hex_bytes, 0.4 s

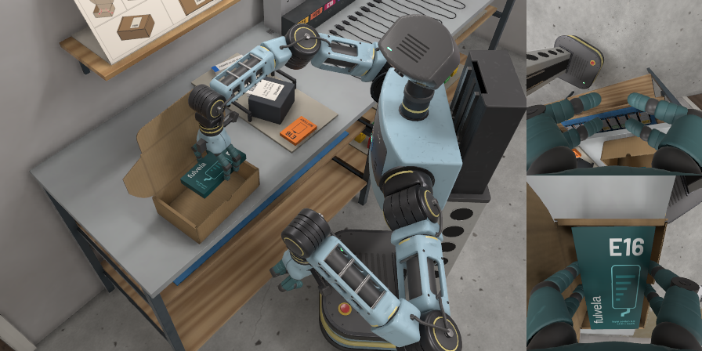R -156 1006 853, 1 100 0, 78 0 -63, 80, tips 19 -48 131, 19 48 131, -19 48 131, -19 -48 131. L 55 973 504, 2 99 14, -90 8 -43, 28, tips 19 22 109, 19 -22 109, -19 -22 109, -19 22 109. Base. Camera 1122, -3 78 63, 100 3 0

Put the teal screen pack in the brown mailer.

7EC7EE8027F080B80F6AE8008008008008008008008008008008008007FE7F97FD800800800C0A800800800800800800800800800800800800800800800
